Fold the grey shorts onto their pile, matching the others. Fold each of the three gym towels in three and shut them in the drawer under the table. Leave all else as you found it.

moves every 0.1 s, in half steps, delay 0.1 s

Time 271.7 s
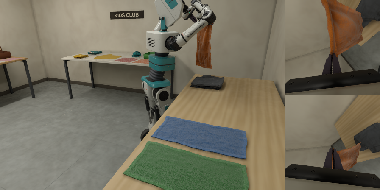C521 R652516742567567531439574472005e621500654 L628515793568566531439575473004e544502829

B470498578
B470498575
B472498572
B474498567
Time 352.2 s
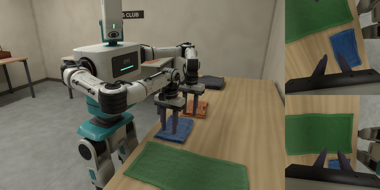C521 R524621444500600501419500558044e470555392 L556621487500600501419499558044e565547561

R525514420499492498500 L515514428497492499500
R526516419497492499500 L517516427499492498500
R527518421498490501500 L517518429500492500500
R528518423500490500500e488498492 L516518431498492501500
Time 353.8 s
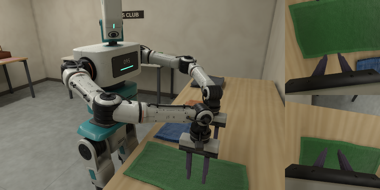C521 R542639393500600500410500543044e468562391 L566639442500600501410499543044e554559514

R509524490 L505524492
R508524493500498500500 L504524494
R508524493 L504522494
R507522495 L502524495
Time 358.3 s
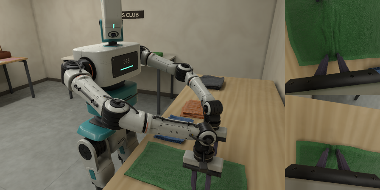C521 R545654391500600500410500543033e472569397 L568654439500600499409501542034e550567510

hold
R500508500500500500497 L500510500501500502497
hold
R498506501500500500497 L500508500500502500497
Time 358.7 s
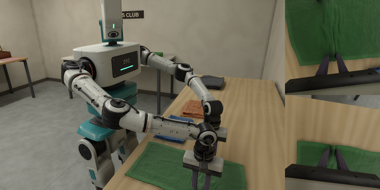C521 R545654391500600500410501543027e472569397 L568654439500600499409500542029e550567510

hold
R500508500501500502497 L500508500500500500497
hold
R498508501500500500497 L500508500500500500497
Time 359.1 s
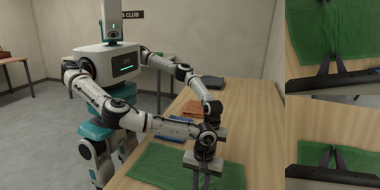C521 R545654391500600500410500543022e472569397 L568654439500600499409501542024e550567510

hold
R497508499501500502497 L500510500500500500497
hold
R500508500501500502497 L501508502500500500497
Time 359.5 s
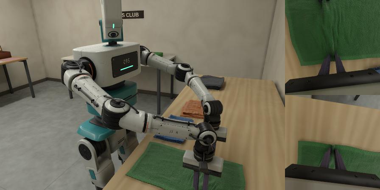C521 R545654391500600500410500543017e472569397 L568654439500600499409501542019e550567510

hold
R500508500500500500497 L501508502503500501497
hold
R497508499500500500497 L500510500500500500497
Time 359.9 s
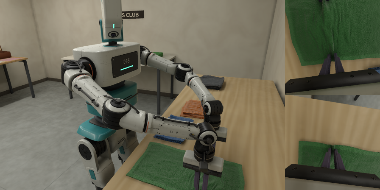C521 R545654391500600500410500543013e472570397 L568654439500600500409500542015e549567510

hold
R498506501501500502497 L501508502500500500497
hold
R500508500500500500497 L501510502500500500497
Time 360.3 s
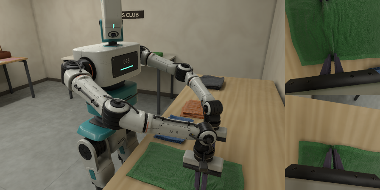C521 R545654391500600500410500543008e472569397 L567654439500600499409501542012e550567510

L501508502
hold
hold
L501508502503500501497
R499508498501500502507
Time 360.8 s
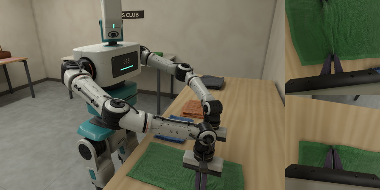C521 R545654391500600499410501543005e472570397 L567654439500600499409501542009e550567510

hold
L503510501500500500500
hold
hold
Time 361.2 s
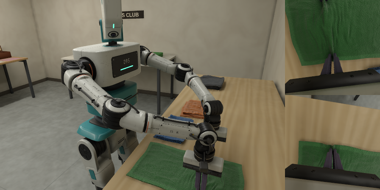C521 R545654391500600500410500543005e473570397 L567654439500600499409500542009e550567510

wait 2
R498508501500500500490 L501508502500500500495
L501508502500500500495
L502510499500500500495
L501510502
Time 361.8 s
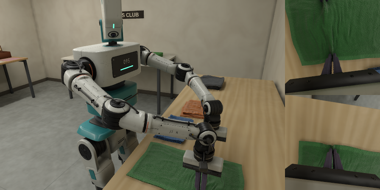C521 R545654391500600499410500543004e472570397 L568654439500600499409501542006e550567510

hold
R497506499 L499510503
R494496500 L497500503503500501500
R488486502503498501500 L492490507503502501500
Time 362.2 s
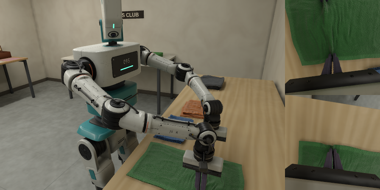C521 R545654391500600500410500543004e472570397 L567654439500600499409501542006e550567510

R487478505 L488482509503502501500
R485474506500500500500 L487478510
R485472506 L486472508
R483472507 L483472507
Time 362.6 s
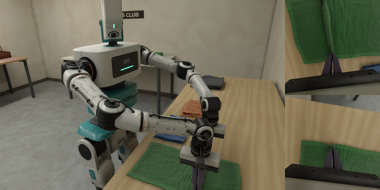C521 R541649392500600500409500542004e468567392 L565649441500600500410500543005e553564513

R481472507 L484472508
R482472509 L482472509
R480472510 L480470510
R478472509 L478472511
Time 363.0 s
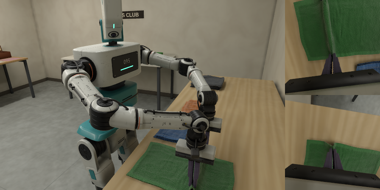C521 R537642394500600500409500543004e463564388 L561643443500600500410500543005e555560516

R476470509 L476472511
R475470512 L475470512
R472470515 L471470513
R470470516 L470468516
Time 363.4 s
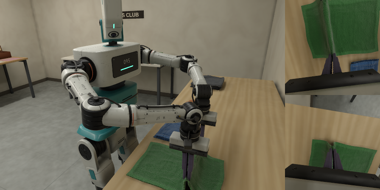C521 R532636397500600500410500543004e458562385 L555636445500600500410500543005e558557520

R467470515e472480483 L468468517
R467470515 L468470517
R466472517 L466472517
R465476520 L465476520
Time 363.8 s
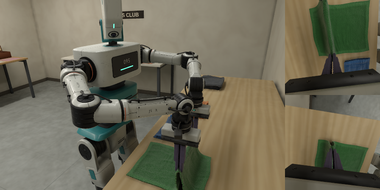C521 R526630400500600500409500543004e453559382 L549630449500600500410500543005e559554522

R464480518 L464480518
R466484517 L464484518
R464486518499500498500 L464486518500500500500
R464488518 L464488518499500498500
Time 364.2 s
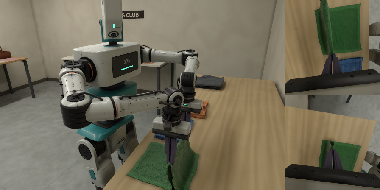C521 R518626404500600500410500543004e448557379 L541626453500600500410500543005e560551525

R464488518499500496500 L464490518499500496500
R465492520499500496500 L465492520498500494500
R465496520499500496500 L465496520
R466498517499500496500 L466498517499500496500
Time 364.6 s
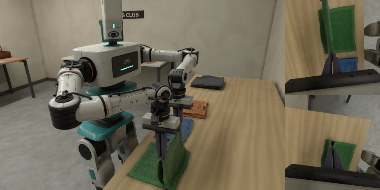C521 R510624408504600498410504543004e441557377 L533624457504600498410504543005e561550527

R468506517499500496500 L468506517499500496500
R468514517499500496500 L468514517499500496500
R469522519499500496500 L470522518499500496500
R472526517499500496500 L472526517499500496500
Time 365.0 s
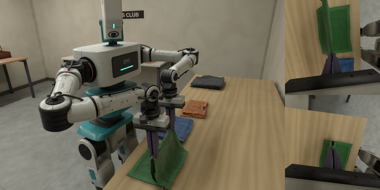C521 R502626413507600497410508543004e433558376 L526626461507600496410508543005e561550527

R472530515499500496500e478506498 L470530516499500496500
R472532515498500494500e478508500 L472532515498500494500
R473530513498500494500e476510499 L473530513498500494500
R473530513499500496500 L473530513499500496500
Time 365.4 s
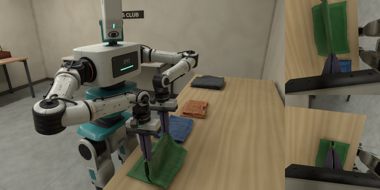C521 R497632416510599495410511542004e429559376 L520632465510599495410511542005e560553526

R473528513499500496500 L473528513499500496500
R475528512498500494500 L473528513498500494500
R475528512498500494500 L475528512498500494500
R475528512498500494500 L476528511498500494500
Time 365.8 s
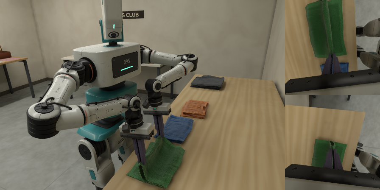C521 R491638418514599494411515542004e424562376 L514638467513599494411515542005e559557523

R478528509 L478528511
R480526510499500496500 L478526511499500496500
R482522509 L480522510499500496500
R483520507497500497500 L484520508
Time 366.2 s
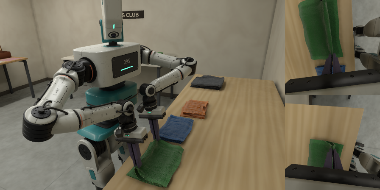C521 R486645421517598493411518542004e420565376 L509645470517598492411519542005e556562519

R485518506 L485518506499500498500
R486516508499500498500 L488516507499500498500
R487514505 L490514506
R489514504499500498500 L489512504499500498500
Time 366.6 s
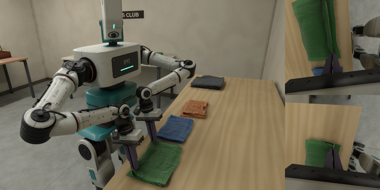C521 R483648422518598492411520542004e418567377 L506648471518598492411520542005e555565517

R491512504 L491512504
R493510503 L493510505
L495506504
R498500501 L498502501
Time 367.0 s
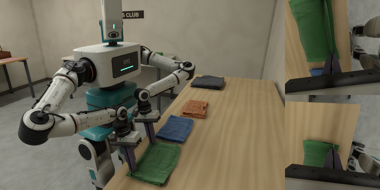C521 R481650423518598491411520542004e417568377 L504650472518598491411520542005e554566516

hold
R500500500
R500500500500500500520 L500500500500500500519
L500498500e498492494
R502498499499500498500 L500496500499500498500
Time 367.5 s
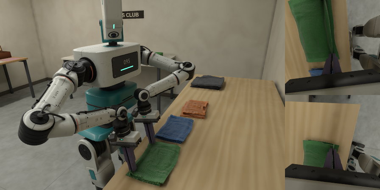C521 R481650423518598491411520542004e417568377 L504650472518598491411520542005e554566516

R502496499 L498494501
L498496501
R502498499
R500498500
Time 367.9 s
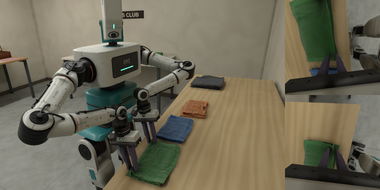C521 R481650423519598491412521542024e417568377 L504650472519598491412521542024e554565515

R498498501501500502500 L498498501501500502500
R494500502501500504500 L494498502501500504500
R493500505503500507500 L493500503503500507500
R490500506504500509500 L489500504504500509500
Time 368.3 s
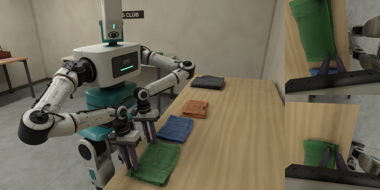C521 R481650423518598492411520542024e417568377 L504649472518598492411520542024e554565515

R486500508505500509500 L485500506504500511500
R484500508506500510500 L483500507504500511500
R483500507505500513500 L484500508506500510500
R486500508504498511500 L486500508506500510500
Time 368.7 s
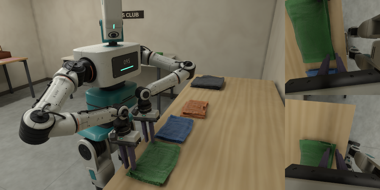C521 R478649425510599496410510542024e418567377 L500649474509599495410511543024e555566518

R487500505504500509500 L487500505504500509500
R489498504503500507500 L489498504503500507500
R491492504502500506500 L490492506503500507500
R491484504504500505500 L491486504502500506500
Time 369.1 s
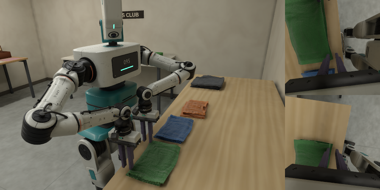C521 R475649426503600498409503542024e419567377 L498649475503600499410503543024e556566519

R493478503 L494478502501500504500
R494474502501500504500 L496474501
R498474501e507482497 L501472502
R504472499 L504472499
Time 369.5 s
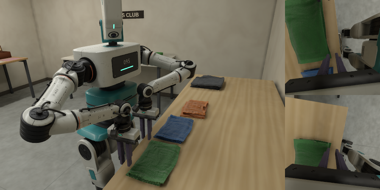C521 R473645427501600500409500542024e419565376 L496645475500600499410501543024e556565519

R507470497 L507472497
R511470496 L510470494
R517470493 L514468492
R518468491 L518468491
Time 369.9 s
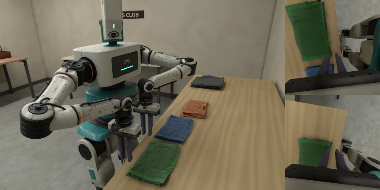C521 R475638426500600500409500542024e420561376 L498637475501600499410501543024e557560520

R522466489 L522466489
R524464489 L524464491
R527464487 L528464489
R530464488 L529464487
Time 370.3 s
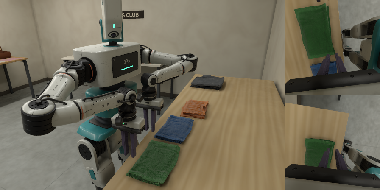C521 R479631424500600500409500542024e422559375 L502631473501600499410501543024e559556522

R529464487 L530464484
R531462486 L531462486
R533462485 L533462485
R533466485 L531466486501500502500
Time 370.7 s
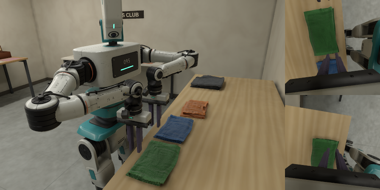C521 R487622421500600500409500542024e428555375 L510622469501600500410501543024e560550525

R520480490 L520478490
hold
R500498500
hold
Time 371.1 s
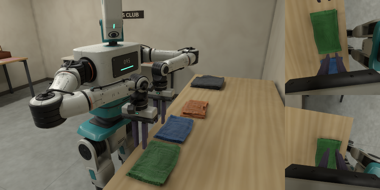C521 R490618419500600500409500542024e429554375 L513618468500600500410500543024e561549526

hold
hold
B498500501
B492500502
B483500503
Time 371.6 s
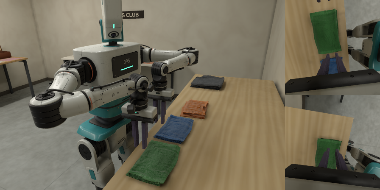C521 R490618419500600500409500542024e429554375 L513618468500600500410500543024e560549526

B474500504
B465500505
B457500507
B450500509
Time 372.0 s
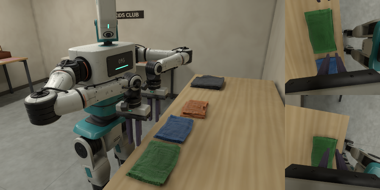C521 R483618425500600500409500541024e422554381 L505618474500600500409500542024e551549533

B445499510
B440499510
B436499510
B433500511
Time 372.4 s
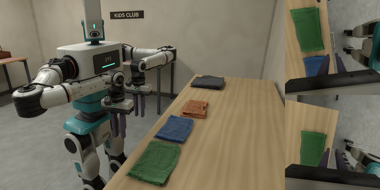C521 R462618441500600500408500538024e401554396 L483618491500600500408500539024e524549554

B431499512
R500500500 B431499512
B432499511
B434500511
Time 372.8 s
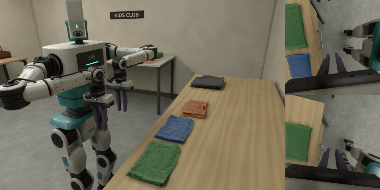C521 R439618458500600500406500535024e379554411 L458618508500600500406500535024e497549573

B437500511
B441499510
B446499509
B452500508
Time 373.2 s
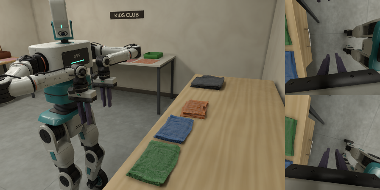C521 R420618471500600500405500532024e364554421 L437618522500600500405500533024e478549585

B460500507
B468500506
B476500504
B485500502
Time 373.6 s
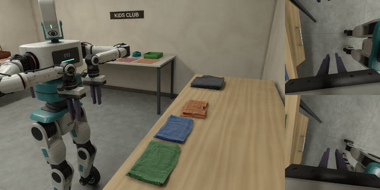C521 R404618481500600500405500530024e349554430 L420618532500600500405500530024e459549597

B494500501
hold
hold
hold
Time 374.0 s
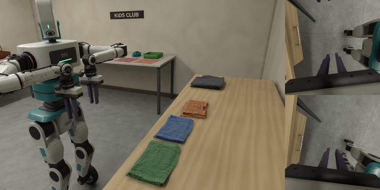C521 R403618482500600500404500530024e348554430 L419618533500600500405500530024e458549598

hold
hold
hold
R513512499498500494516
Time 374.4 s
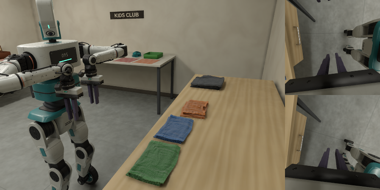C521 R403618482500600500404500530024e348554430 L418618533500600500405500530024e458549598

R525524499498500488500
R534532500499500486500
R538536498497500482500
R542540497496500480500
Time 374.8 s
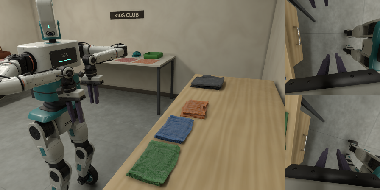C521 R409624482510599498405511530040e348557431 L418618533500600500405500530024e458549598

R544544498496500478500
R549548498495500476500
R553548499494500474500
R557550497494500474500
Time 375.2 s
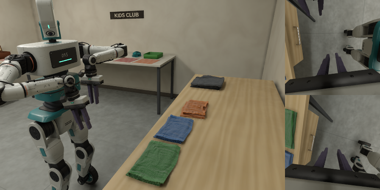C521 R420635481527596494408528529040e349563432 L418618533500600500405500530024e458549598

R559554497494500472500
R561556496495500472500
R561554498495500470500
R561556498495500470500
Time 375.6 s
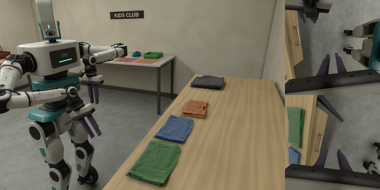C521 R433647480546588490416547527040e350572434 L418618533500600500405500530024e458549598

R563556497495500470500e510544520
R562556495495502470500
R561554496493502471500
R559554497493500471500
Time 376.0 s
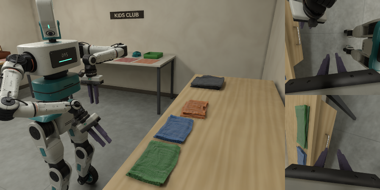C521 R447659480564576486428565525040e353583440 L418618533500600500405500530024e458549598

R559550497495500470500
R555548498495500472500
R552546497494500474500
R548544496495500476500
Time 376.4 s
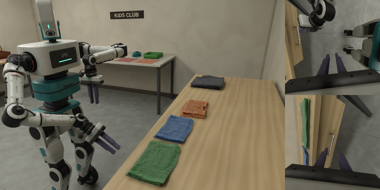C521 R459670479578560484443579521040e354595448 L418618533500600500405500530024e458549598

R545540495496502478500
R542536497496502480500e513540544
R537532496496500480500
R533528496498500484500
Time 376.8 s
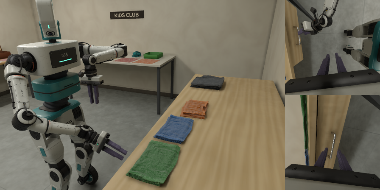C521 R467677479585549482455587519040e356603456 L418618533500600500405500530024e458549598

R527524498497502486500
R514514499
R504504499499500498500
hold
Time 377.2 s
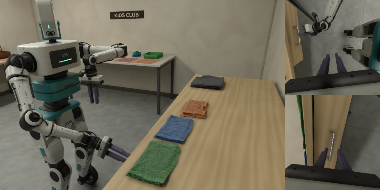C521 R471681479589541481462591518040e358608464 L418618533500600500405500530024e458549598

hold
R508504499500500500490
R518508497
R528510495
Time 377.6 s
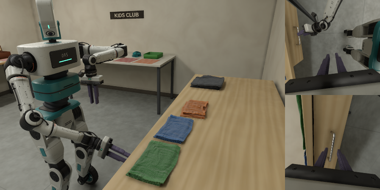C521 R473682478589541481462591518040e358608464 L418618533500600500405500530024e458549598

R532512494
R532514494
R530512495
R528510494
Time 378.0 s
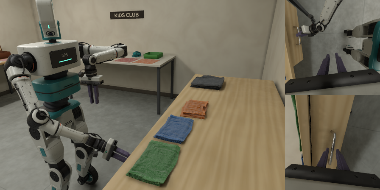C521 R480685477589541481462591518030e365609471 L418618533500600500405500530024e458549598

R522510496
R512506498
hold
hold
